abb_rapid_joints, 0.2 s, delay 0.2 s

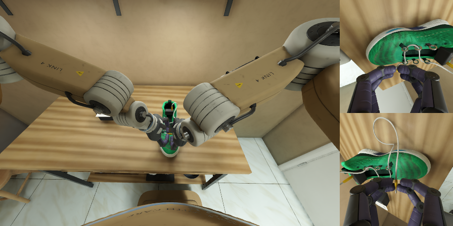R joints 107 -1 -104 121 -71 -25 35, 359 -9 98, 45 25 -86, -90 13 -43, 14, tips 0 -16 130, 0 15 131. L joints 112 10 -114 119 -45 -15 6, 360 5 97, 27 -40 -87, 93 -11 34, 2, tips 0 10 129, 0 -8 130. Torso joints 453. Base. Head 0 48. Camera 105 0 520, 67 0 -75, 0 -100 0
T_ROB_R: MoveAbsJ [107.2,-0.6,-104.0,121.3,-71.0,-25.1,35.2], vmax, fine, tool0;
T_ROB_R: g_MoveTo 14.5;
T_ROB_R: Set_thumb [0.0,-15.7,130.1];
T_ROB_R: Set_index [0.0,15.3,130.9];
T_ROB_L: MoveAbsJ [112.3,9.6,-114.0,119.4,-44.5,-15.0,5.7], vmax, fine, tool0;
T_ROB_L: g_MoveTo 1.7;
T_ROB_L: Set_thumb [0.0,10.1,129.3];
T_ROB_L: Set_index [0.0,-8.2,130.0];
Set_torso [453.0];
Set_base [0.0,0.0,0.0];
Set_head [-0.1,48.0];

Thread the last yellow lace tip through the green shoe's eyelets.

T_ROB_R: MoveAbsJ [109.2,4.0,-104.9,125.3,-68.6,-24.9,33.4], vmax, fine, tool0;
T_ROB_R: g_MoveTo 14.7;
T_ROB_R: Set_thumb [0.0,-15.9,130.1];
T_ROB_R: Set_index [0.0,15.8,130.9];
T_ROB_L: MoveAbsJ [111.6,14.6,-114.9,120.7,-42.8,-14.3,1.2], vmax, fine, tool0;
T_ROB_L: g_MoveTo 0.0;
T_ROB_L: Set_thumb [0.0,5.4,126.6];
T_ROB_L: Set_index [0.0,-1.6,126.7];
Set_base [0.0,0.1,0.0];
Set_head [-0.1,47.8];
